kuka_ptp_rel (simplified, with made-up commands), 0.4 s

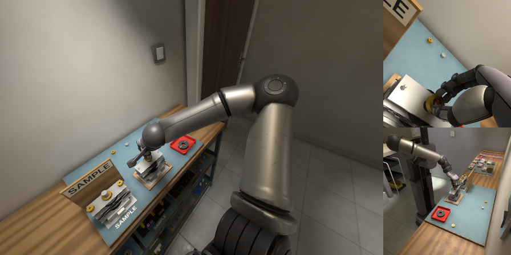R joints 152 48 27 128 75 46 -103, 468 -158 141, 0 0 -100, 100 -2 0, 11, tips 12 27 105, 20 51 105, 5 52 105, -8 34 56. Torso joints 764. Base. Camera 110 -59 584, 54 -51 -67, -69 -73 0

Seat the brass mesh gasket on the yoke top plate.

PTP_REL {A1 -2.37, A2 -6.48, A3 2.42, A4 -0.76, A5 1.21, A6 7.91, A7 17.28}
GRIP(12.9)
